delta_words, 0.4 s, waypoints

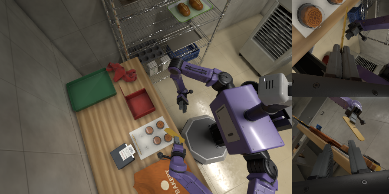R 193 1071 339, -12 -42 -90, -62 -68 40, 31. L 113 937 112, 10 67 73, 18 -74 65, 6. Base. Camera 1083, -7 92 38, 100 7 0

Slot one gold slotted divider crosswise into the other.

R right 7 up 8 near 74 tipnear 11 cw 9 tipleft 14 L right 77 down 16 away 27 tipaway 1 ccw 8 tipright 29 close 6
